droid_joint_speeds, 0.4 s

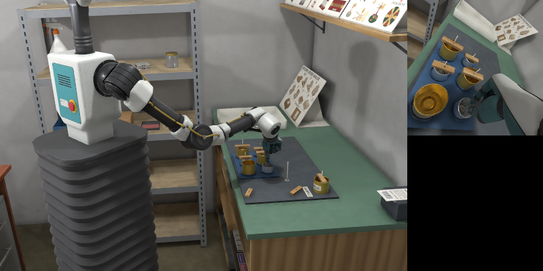R joints 37 20 59 39 -68 -41, 600 -354 80, 0 -1 -100, 88 47 0, 0, tips 15 38 125, 16 54 125, 6 44 72, -10 40 64, -22 39 59. Torso joints 428. Base. Camera -765 -1285 850, 67 64 -37, 68 -73 -3

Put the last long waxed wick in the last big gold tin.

[0.00, 0.00, 0.00, 0.00, 0.00, 0.00, 0.95, 0.000, -0.010, 0.000, -0.003, 0.010, 0.000, 0.000, 0.000, 0.003, 0.000, 0.000, 0.000, 0.000, 0.000, 0.000, 0.000, 0.000, 0.000, 0.000]
